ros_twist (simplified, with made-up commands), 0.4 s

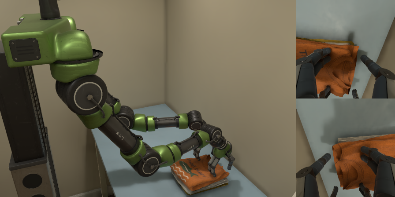R 685 -95 875, 3 0 -100, -100 -4 -3, 74, tips 0 -46 146, 12 45 147, -12 45 147. L 682 44 872, 2 1 -100, 100 4 2, 74, tips 0 46 146, 12 -45 147, -12 -45 147. Base. Camera 43 -937 1693, 29 87 -39, 94 -33 -3

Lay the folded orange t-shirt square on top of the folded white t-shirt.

right_twist: {linear: {x: 0.002, y: -0.001, z: 0.001}, angular: {x: 0.00, y: 0.00, z: 0.00}}
right_gripper: {position: 0.076}
right_thumb: {thumb_x: 0.000, thumb_y: 0.000, thumb_z: 0.000}
right_index: {index_x: 0.000, index_y: 0.000, index_z: 0.000}
right_middle: {middle_x: 0.000, middle_y: 0.000, middle_z: 0.000}
left_twist: {linear: {x: 0.001, y: -0.001, z: 0.002}, angular: {x: -0.02, y: -0.01, z: 0.00}}
left_gripper: {position: 0.076}
left_thumb: {thumb_x: 0.000, thumb_y: 0.000, thumb_z: 0.000}
left_index: {index_x: 0.000, index_y: 0.000, index_z: 0.000}
left_middle: {middle_x: 0.000, middle_y: 0.000, middle_z: 0.000}
cmd_vel: {linear: {x: 0.000, y: 0.000}, angular: {z: 0.000}}
